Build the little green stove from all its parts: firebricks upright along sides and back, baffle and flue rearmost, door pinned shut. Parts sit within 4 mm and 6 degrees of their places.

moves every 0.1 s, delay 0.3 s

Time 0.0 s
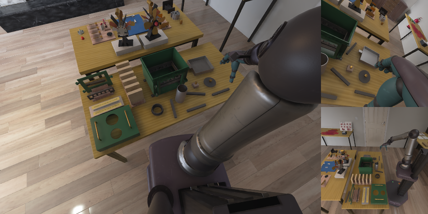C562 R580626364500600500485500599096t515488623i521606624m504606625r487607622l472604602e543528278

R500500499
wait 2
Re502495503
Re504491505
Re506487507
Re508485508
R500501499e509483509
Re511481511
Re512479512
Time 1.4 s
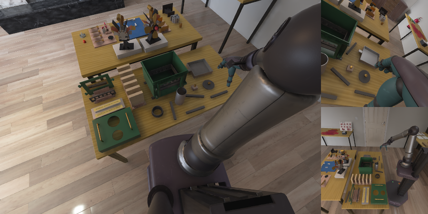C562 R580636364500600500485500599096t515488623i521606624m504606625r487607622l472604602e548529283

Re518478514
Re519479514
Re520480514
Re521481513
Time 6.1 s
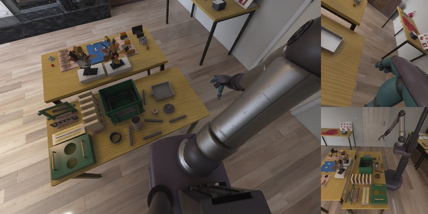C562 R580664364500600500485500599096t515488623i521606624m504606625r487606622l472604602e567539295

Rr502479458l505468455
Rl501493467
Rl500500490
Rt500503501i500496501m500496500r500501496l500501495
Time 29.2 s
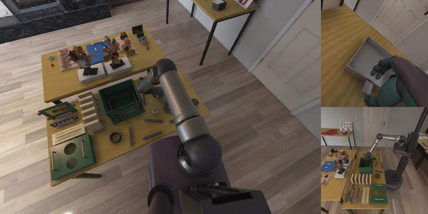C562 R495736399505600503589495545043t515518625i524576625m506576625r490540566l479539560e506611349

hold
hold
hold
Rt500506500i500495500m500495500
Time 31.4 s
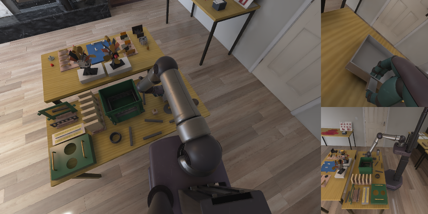C562 R495730398504600503588495548029t515526624i524570626m506570626r490541558l479540553e506608349

R488436460501483498500
R485441454501482499500r500502499l500501499e496437469
R484445449501481499500
R483450444501481499500
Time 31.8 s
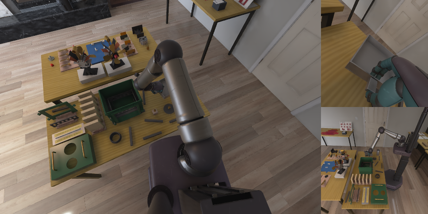C562 R493710391504600504580494560029t515526624i524570626m506570626r490541557l478541552e508587345

R482455440501480498500
R481459438501479498500
R480463436501479498500
R480467434501479499500
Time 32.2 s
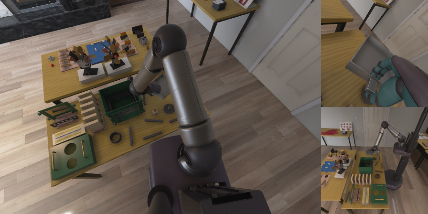C562 R488693375504600506566493575029t515526624i524570626m507570626r490543556l478542551e508568335

R479472432501478499500
R478476430501478499500
R478480429502477499500
R477485429502477500500
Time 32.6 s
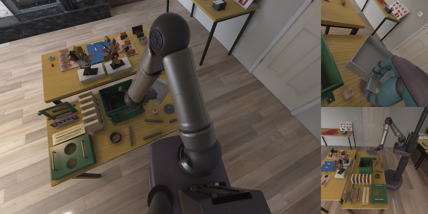C562 R481682356504600507548492588029t515526624i524570626m507570626r490543556l478542551e507555324

R478489429502477500500
R478495428501476500500
R478500428502476500500
R478508428502475500500
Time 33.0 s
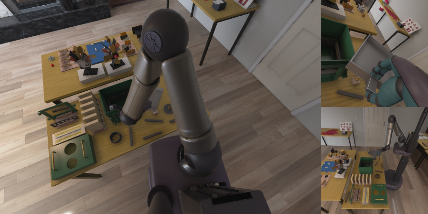C562 R474676334502600509525490596029t515526624i524570626m507570626r490543556l478542551e504548313

R479518431502474500500
R481530438502474500500
R485544449502476500500
R490557464501480500500
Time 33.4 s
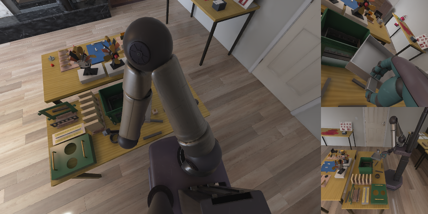C562 R467677312500599511499489599029t516526624i524570626m507570626r490543556l478542551e495548307

R495566479501487500500
R499571490
R501574496501497501500
R501573500
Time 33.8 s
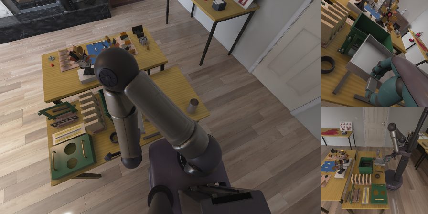C562 R462691297497599512474488596029t515526624i524570626m507570626r490543556l478542551e476562304

R500571502
R498559508
R495542514t502520495i498488497m499488495
R494523516
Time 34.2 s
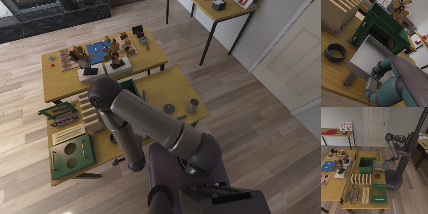C562 R461714296497599511470488595029t515526624i524570626m507570626r490543556l478542551e461587304

R496510512
hold
hold
hold
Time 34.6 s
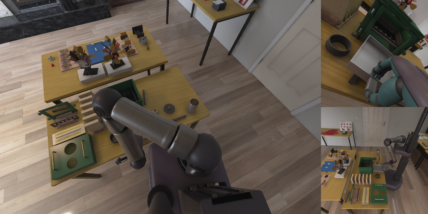C562 R460728299496599512470488595029t515526624i523570626m506570626r490543556l478542551e457602304

hold
R499499504501499500500
R497499509502499499500
R494499513
R492499514
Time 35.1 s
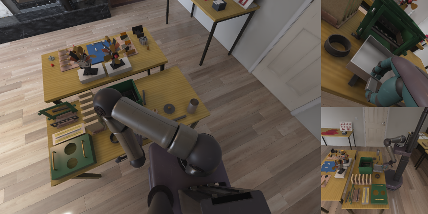C562 R459728300496599512470488595029t515526624i523570626m506570626r490543556l478542551e458602305

R491499514501499500500
R491499514t501520495
R494499516501497501500e506497510
R498499519501496501500
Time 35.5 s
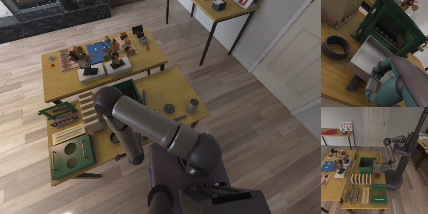C562 R457729304497599512469487594029t515526624i523570626m506570626r490543556l478542551e458601306

R501499524501493501500
R503499530501492500500
R501499535501491500500
R499499539501491500500
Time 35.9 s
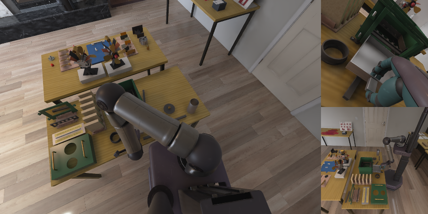C562 R455729310497599512466487593029t515526624i523570626m506570626r490543556l478542551e460600309

R493499541
R488499542501496501500
R485499541
R484499538
